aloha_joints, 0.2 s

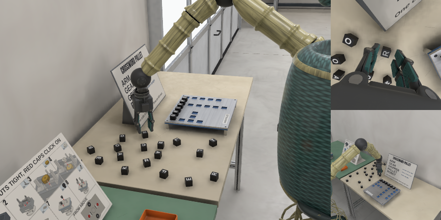R joints 125 4 26 91 -35 -43 80, 797 -33 53, 0 0 -100, -65 -76 0, 42. Torso joints 633. Base. Camera -72 1139 833, 49 -76 -43, -85 -52 -4
[2.187, 0.069, 0.451, 1.592, -0.603, -0.752, 1.397, 0.38, 0.633, 0.000, 0.000, 0.000]

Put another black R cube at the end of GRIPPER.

[2.184, 0.065, 0.448, 1.592, -0.600, -0.747, 1.405, 0.38, 0.632, 0.000, 0.000, 0.000]
